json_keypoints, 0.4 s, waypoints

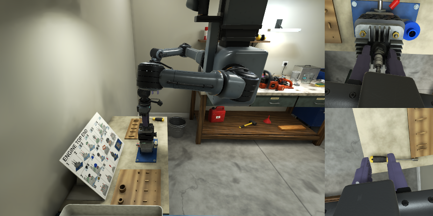R 399 -326 301, -1 26 -97, 100 0 -1, 30. L 439 1 236, 0 0 -100, -14 -99 0, 30. Base. Camera 326 835 772, 1 -89 -46, -100 -2 0
{"right": {"points": [399.8, -357.0, 417.4, 374.1, -326.0, 301.6, 424.0, -326.0, 301.3]}, "left": {"points": [438.9, 1.1, 356.5, 435.4, -23.4, 236.5, 442.4, 25.7, 236.5]}, "base": [0.0, 0.0, 0.000]}

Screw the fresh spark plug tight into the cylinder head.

{"right": {"points": [399.7, -356.4, 416.9, 374.2, -326.1, 300.9, 424.2, -325.9, 300.7]}, "left": {"points": [438.6, 1.3, 356.0, 436.6, -13.3, 236.0, 440.8, 16.1, 236.0]}, "base": [0.0, 0.2, 0.000]}
